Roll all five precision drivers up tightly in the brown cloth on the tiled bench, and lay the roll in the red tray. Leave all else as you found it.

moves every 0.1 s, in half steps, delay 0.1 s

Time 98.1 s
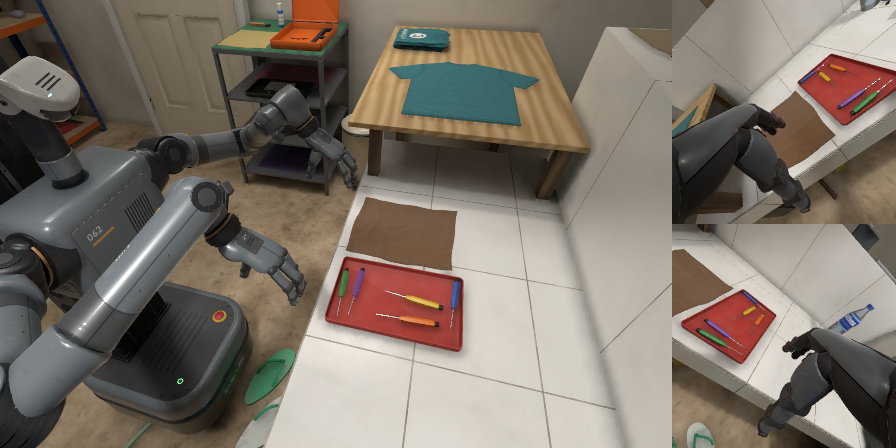C544 R465641358500600499596500472096t517487622i529606624m506607625r482607621e399612288 L492646448500600500404500528096t517513622i529394623m506393625r482393621e419652508

hold
R500496500 L500496500
R500488500e500488500 L500488500e500488500
R500474500e500474500 L500476500e500474500
R500462500e500464500 L498462499e500464500
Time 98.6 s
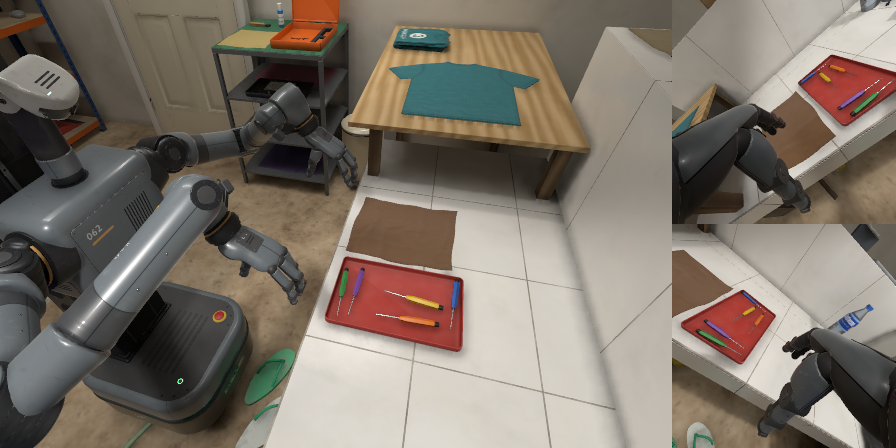C544 R465638358500600500596500472096t517487622i529606624m506607625r482607621e399610288 L492643448500600500404500528096t517513622i529394623m506393625r482393621e419649508

R500454500e500458500 L498454499e503458499
R500448500e502454501 L500448500e504454500
R499452502e500456500 L500452500e503454499
R499458502e500458500 L500458500e500458500
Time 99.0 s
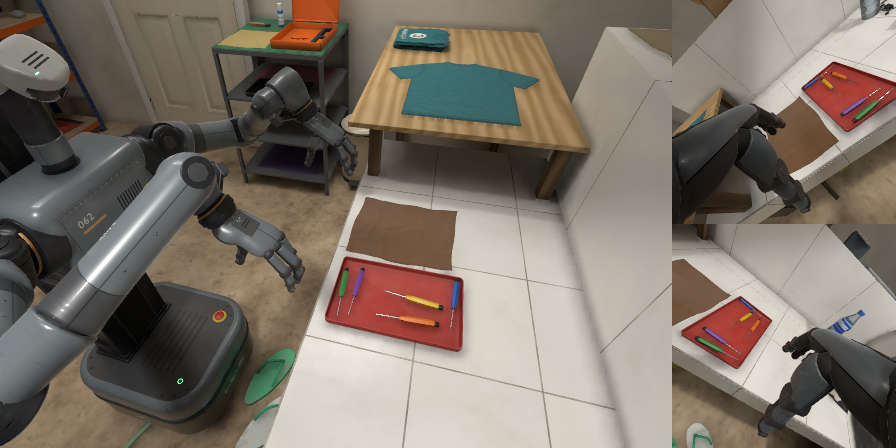C544 R465627358500600500596500472096t517487622i529606624m506607625r482607621e399600288 L492632448500600500404500528096t517513622i529394623m506393625r482393621e420640508

R500462500e500460500 L500460500e500460500
R501462498e498462499 L500462500e500462500
R498464499e498464499 L500464500e498464499
R498458499e500460500 L500458500e500458500
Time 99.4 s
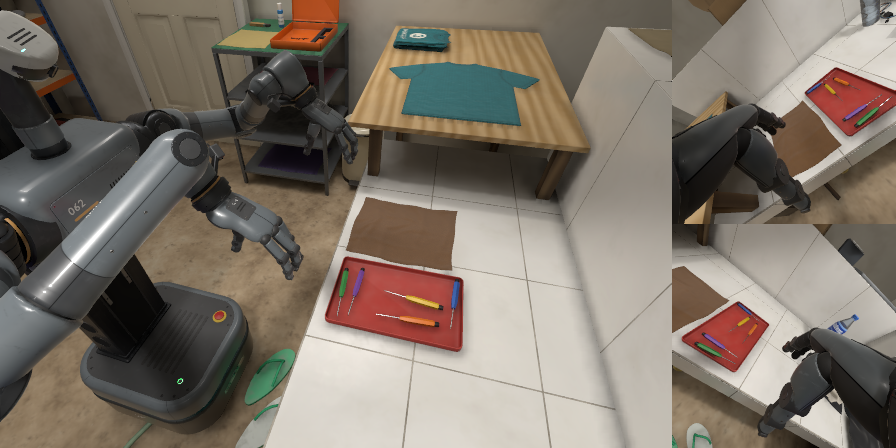C544 R465619358500600499596500472096t517487622i529606624m506607625r482607621e399592288 L492624448500600500404500528096t517513622i529394623m506393625r482393621e420631507

R500458500e500458500 L500458500e499458502
R500460500e500458500 L499460502e500460500
R500462500e500460500 L499462502e498462499
R500460500e500458500 L500458500e498458499
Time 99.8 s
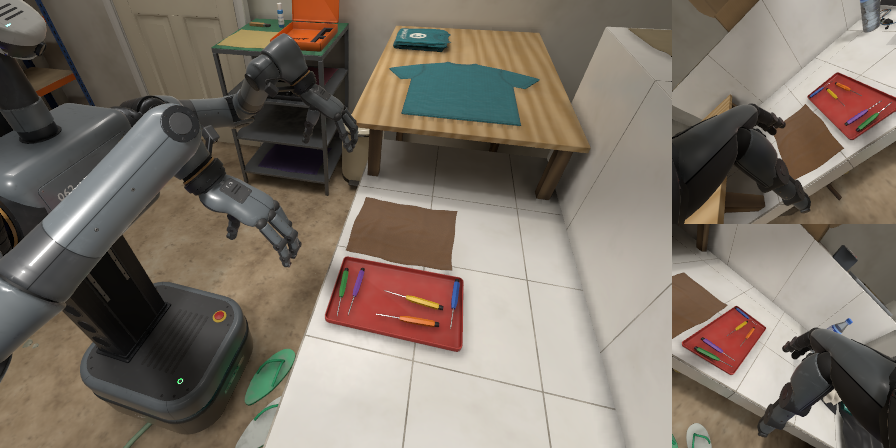C544 R465610358500600499596500472096t517487622i529606624m506607625r482607621e399583288 L492615448500600500404500528096t517513622i529394623m506393625r482393621e420623508

R500454500e500456500 L500454500e500454500
R500456500e500456500 L498456499e500456500
R499460502e500458500 L500460500e499458502
R500468500e500464500 L500468500e497464501
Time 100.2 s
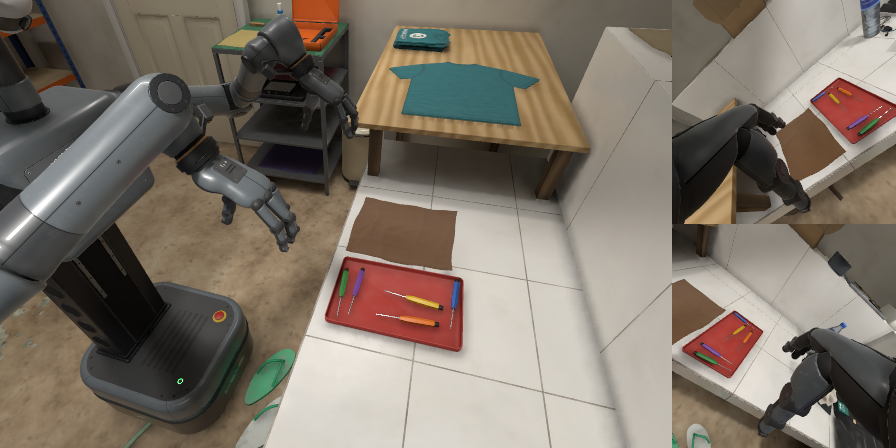C544 R465601358500600499596500472096t517487622i529606624m506607625r482607621e399573288 L492606448500600500404500528096t517513622i529394623m506393625r482393621e420613508

R500476500e499470497 L500478500e496472500
L500488500
hold
hold
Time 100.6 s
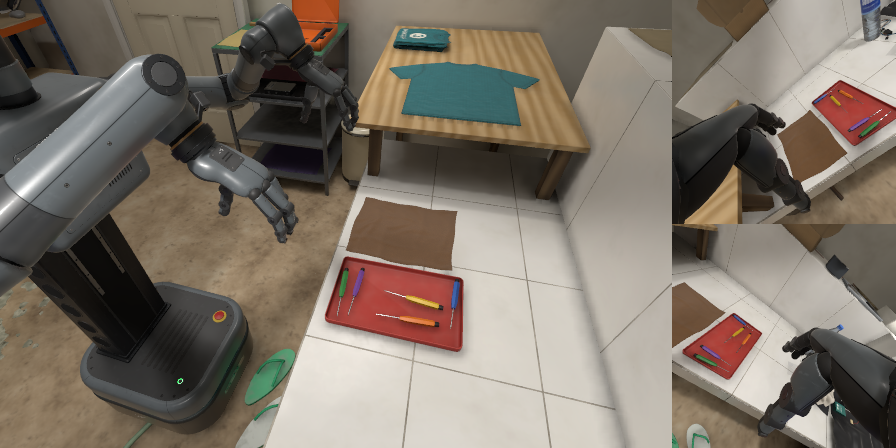C544 R465598358500600499596500472096t517487622i529606623m506607625r482607621e399570288 L492603448500600500404500528096t517513622i529394623m506393625r482393621e419610508

hold
hold
hold
R498500499502500501500
R496506503503500504500
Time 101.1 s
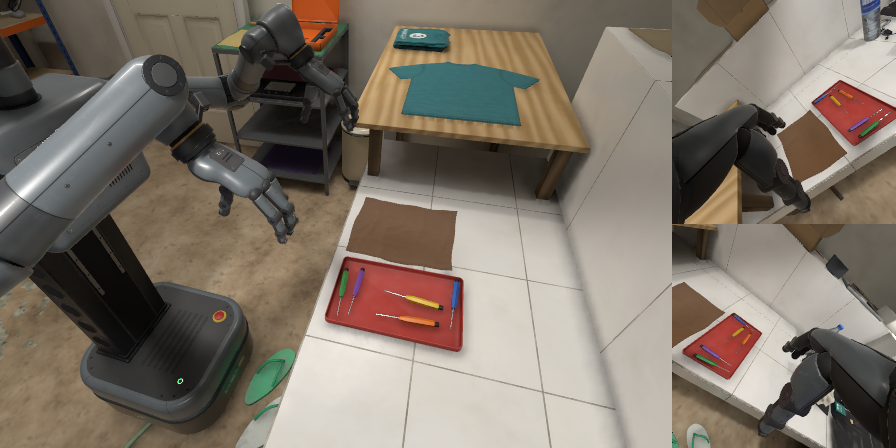C544 R465598358500600500596500472096t517487622i529606623m506607625r482607621e399570288 L492603448500600500404500528096t517513622i529394623m506393625r482393621e419610508

R493514505508502506500
R486522509512504511500
R481530511517506515500
R477536515521506520500e495520493
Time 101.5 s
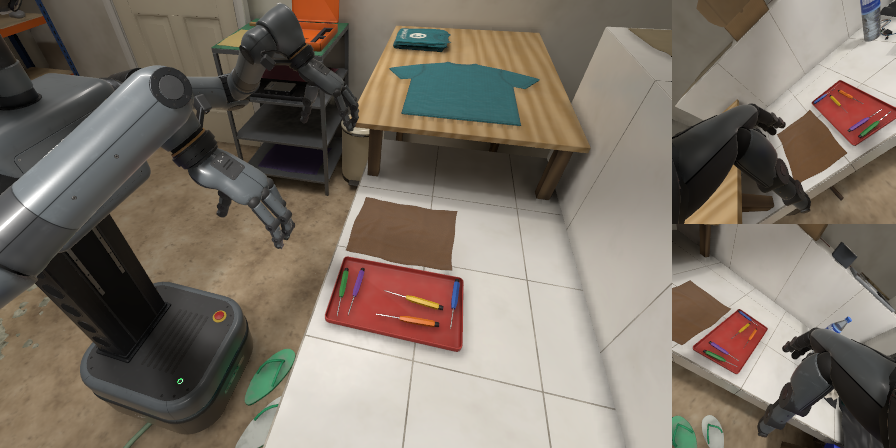C544 R462603360492599508595510470096t517487622i529606623m506607625r482607621e399573287 L492603448500600500404500528096t517513622i529394623m506393625r482393621e419610508

R470542518527508523500e491524491
R466544523531512527500e489526490
R459546526534516534500e489534490
R454544528539518538500e486538488
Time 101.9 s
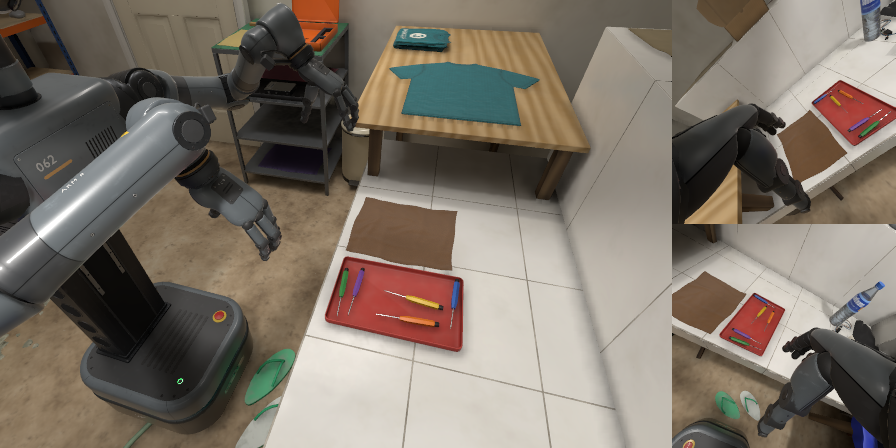C544 R454612366474591531587536467096t517487622i529606623m506607625r482607621e397579285 L492603448500600500404500528096t517513622i529394623m506393625r482393621e419610508

R450542531542522544500e483548489
R450536532545526548500e482546491
R449530534547530553500e475546487 L499500497
R452520532548534559500
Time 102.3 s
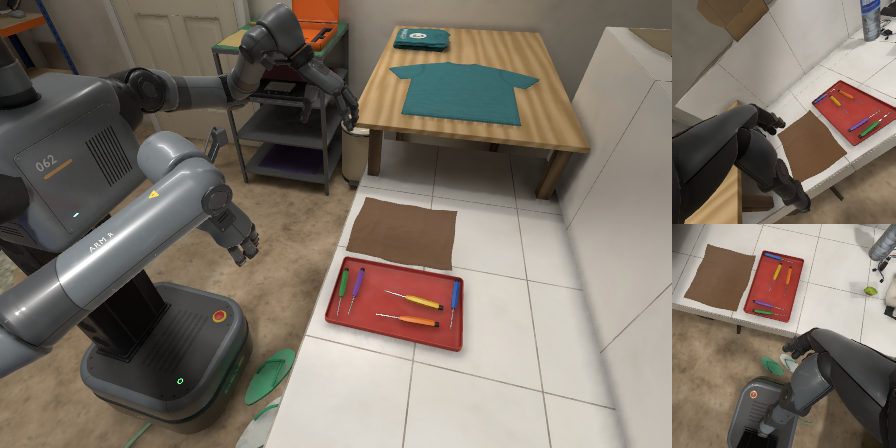C544 R442619374455563563562573471096t517487622i529606623m506607625r482607621e393589283 L492603448500600500404500528096t517513622i529394623m506393625r482393621e419610508

R456510529549538566500 L500498500
R462504525549542570500e462556491
R472496519548544577500e457552491
R487488511550546582500e453550491
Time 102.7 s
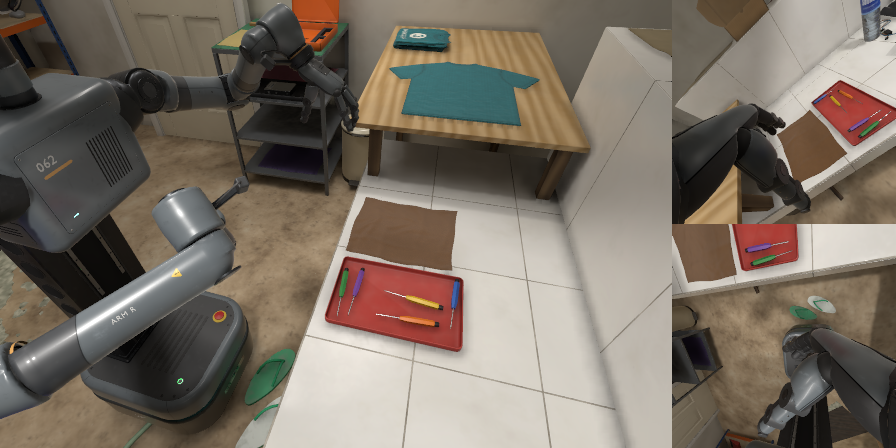C544 R434618380460511591508599491096t517487622i529606623m506607625r482607621e384600281 L492603448500600500404500528096t517513622i529394623m506393625r482393621e419609508

R503480504551546585500e453552496
R520472492552546587500e454548499 L500500500
R538462483553544586500e455542499
R557450473554542579500e462534500
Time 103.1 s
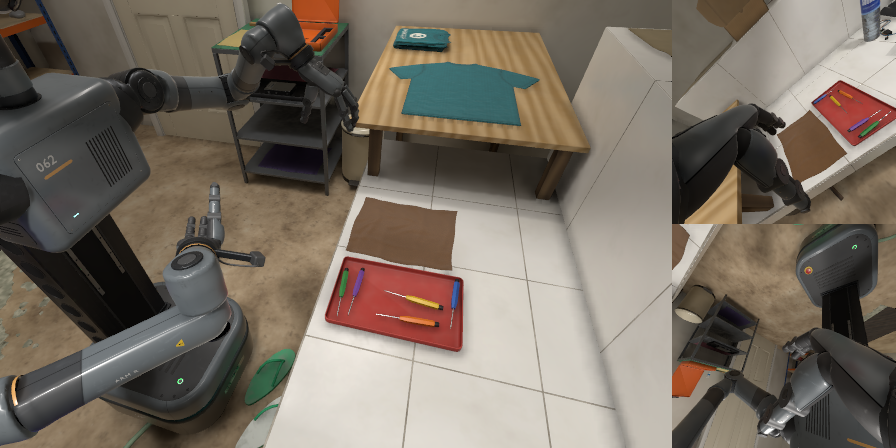C544 R439610380502463593451580533096t517487622i529606623m506607625r482607621e375610280 L492603448500600500404500528096t517513622i529394623m506393625r482393621e419610508

R574434462557542572500e470526502
R588422451558540566500e478522504
R595412446557538561500e491514504
R599404439557536556500e498510504
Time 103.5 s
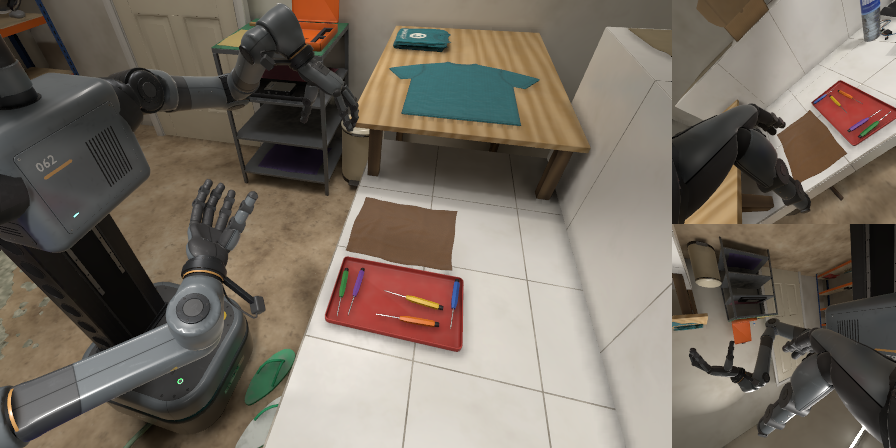C544 R459594369551444565437528573096t517487622i529606623m506607625r482607621e370614280 L492603448500600500404500528096t517513622i529394623m506393625r482393621e419610508

R596400435556532553500e507504504
R590404438554524553500e513502505
R584414442553518554500e517502506
R574430448551514558500e516498504
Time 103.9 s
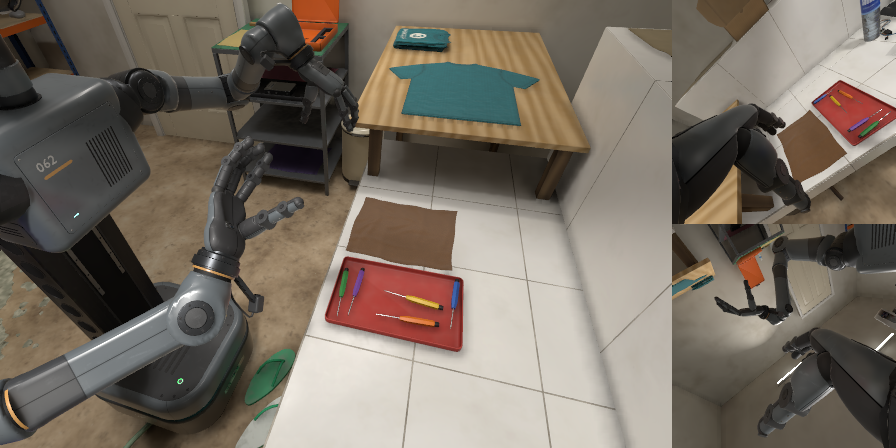C544 R481575355583455533452472583096t517487622i529606623m506607625r482607621e373615281 L492603448500600500404500528096t517513622i529394623m506393625r482393621e419610508

R566454455548508563500e512496502
R556478461542500571500e509492500
R542506466536496579500e499494497
R528534463529498583500e489496495
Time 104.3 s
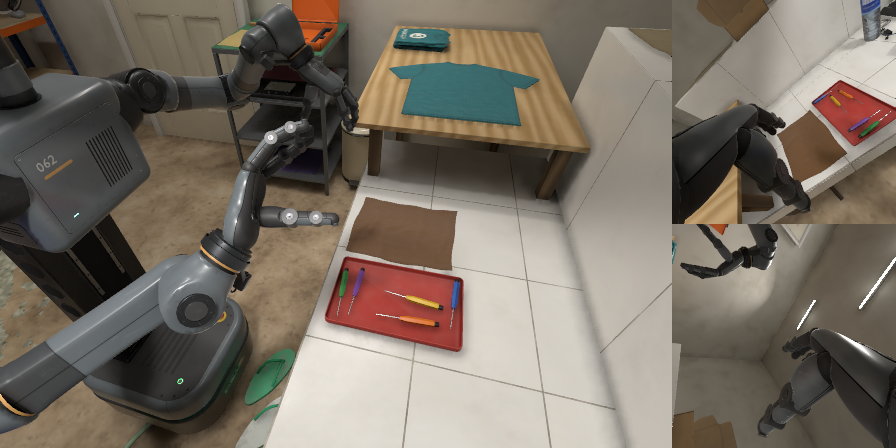C544 R494573346597496523481430569096t517487622i529606623m506607625r482607621e374613281 L492603448500600500404500528096t517513622i529394623m506393625r482393621e419610508

R510554458521498581500e480494492
R493566453515500580500e472492488
R479574444510504577500e469488486
R468578436508508576500e466488487
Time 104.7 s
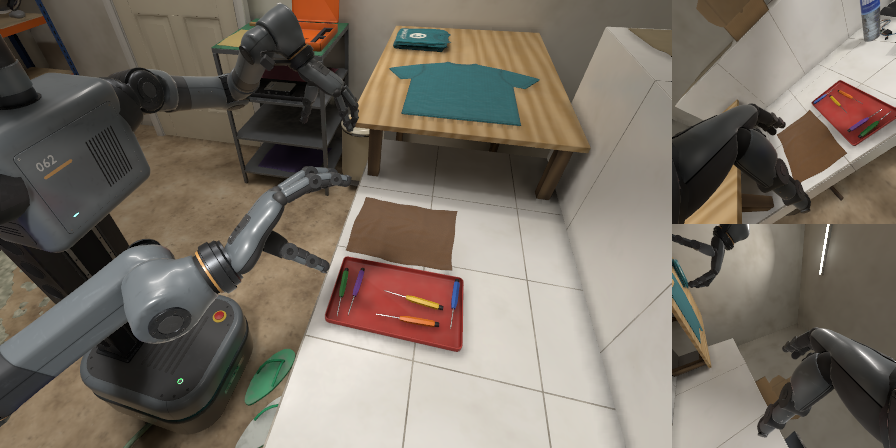C544 R494589336584549525527424559096t517487622i529606623m506607625r482607621e369611278 L492603448500600500404500528096t517513622i529394623m506393625r482393621e419610508

R455574434505512573500e463488488
R445570436505514570500e466480487
R435566437503514569500e466478487
R429558441502516566500e467480490
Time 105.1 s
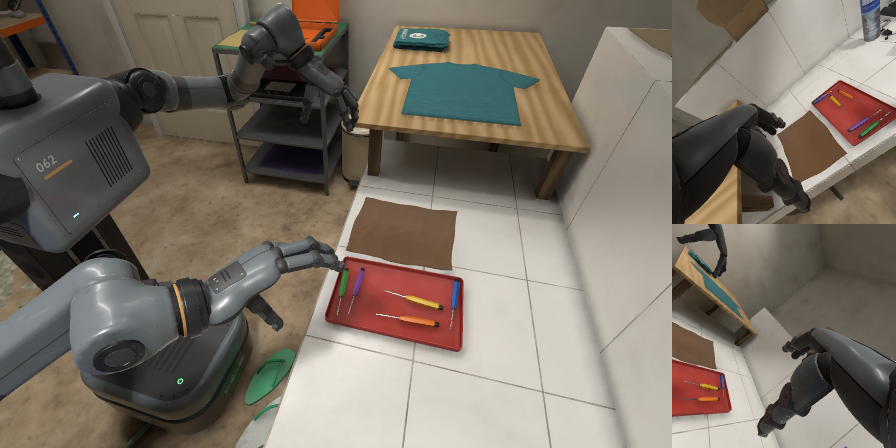C544 R481606322550584521567447553096t517487622i529606623m506607625r482607621e361607275 L492603448500600500404500528096t517513622i529394623m506393625r482393621e419610508

R425548445502516562500e471480492
R422538451501516559500e471482492
R420532454498518555500e477480493
R420526459498518553500e479478493
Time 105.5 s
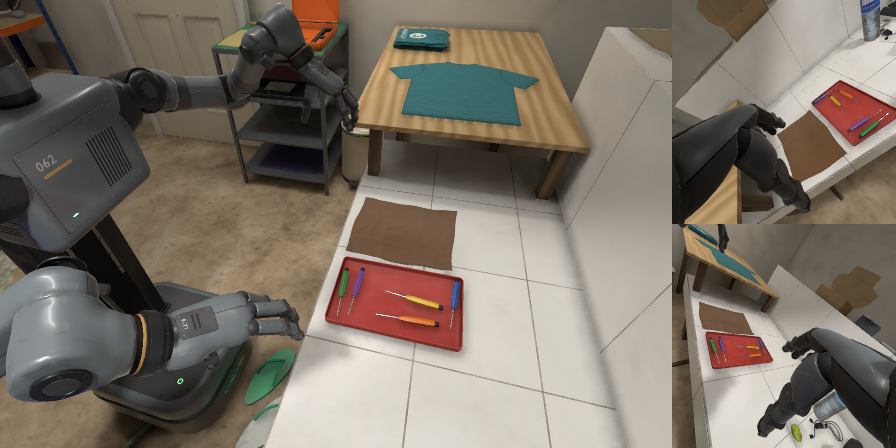C544 R463615310512598517589481542096t517487622i529606623m506607625r482607621e354604274 L492603448500600500404500528096t517513622i529394623m506393625r482393621e419610508

R423518462498516548500e480478494
R425512466498514544500e482480495
R430506471495514540500e484482496
R437502474495512536500e486484497
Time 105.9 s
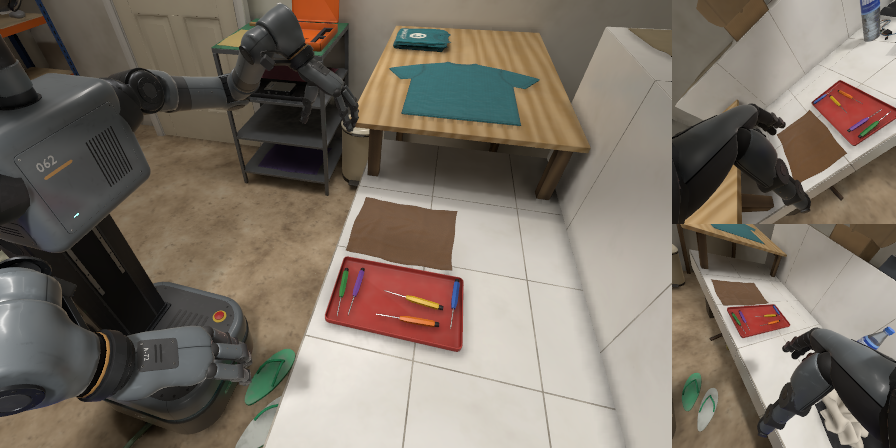C544 R446618302482597515594513531096t517487622i529606623m506607625r482607621e350600273 L492603448500600500404500528096t517513622i529394623m506393625r482393621e419610508

R444500478495510531500e492486498
R449498481494510529500e492488498
R457496482494508524500e492488498
R463496485496508521500e492486498
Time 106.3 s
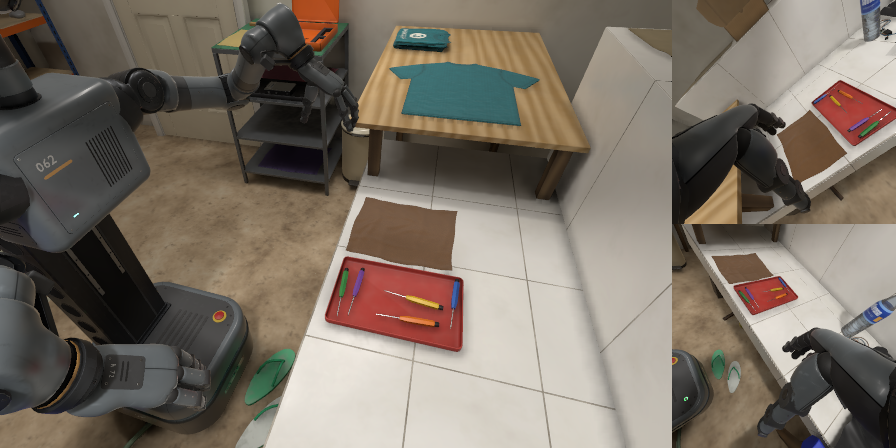C544 R435618298463592514592533523096t517487622i529606623m506607625r482607621e347597272 L492603448500600500404500528096t517513622i529394623m506393625r482393621e419610508

R470496489496506516500e494492499
R479496493496504512500e498496499
R487498495498502508500
R492498498
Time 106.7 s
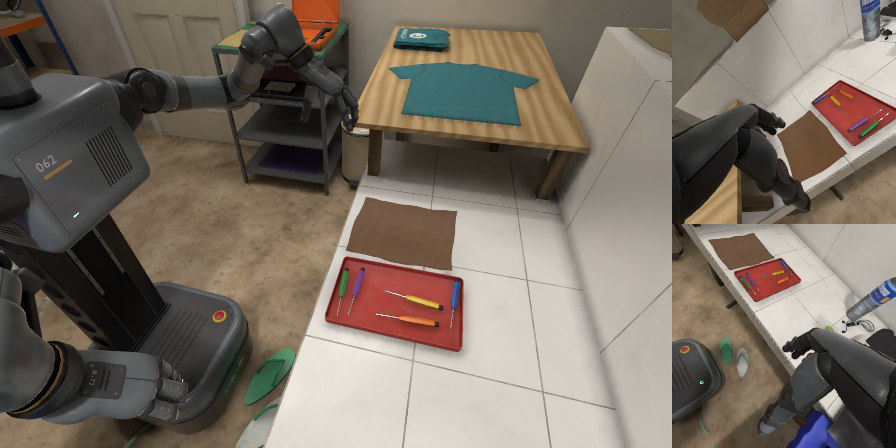C544 R429617296455589513589542518096t517487622i529606623m506607625r482607621e346596272 L492603448500600500404500528096t517513622i529394623m506393625r482393621e419610508

hold
hold
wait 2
L503498499501500498500
L506496496503502495500
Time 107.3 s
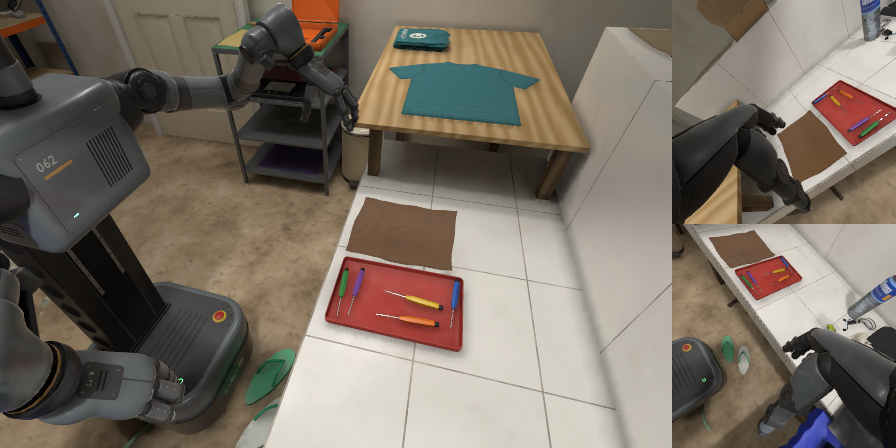C544 R429617296455588513589542519096t517487622i529606623m506607625r482607621e346596272 L493603448501600500404500528096t517513622i529394623m506393625r482393621e419610508

L510494494506504492500
L514490489509506487500
L518486487514506482500
L522484484515508479500
